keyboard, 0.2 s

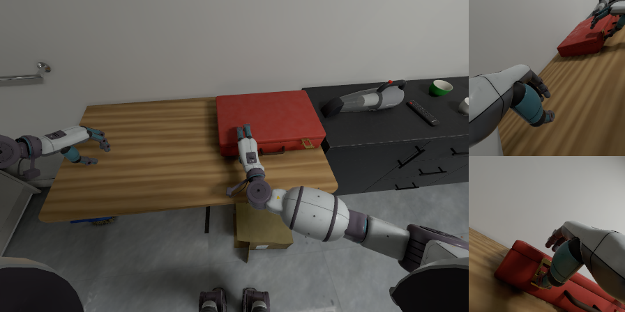R 32 639 500, -10 57 82, -6 -82 56, 78, tips 21 10 154, 30 108 155, 6 109 155. L -479 575 397, 10 98 17, -47 20 -86, 35, tips 21 -30 153, 30 -85 155, 6 -86 154. Base. Head 0 56. Camera 728, 0 83 56, 100 0 0

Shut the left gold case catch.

R> w1 z9 thumb 0 -2 -1
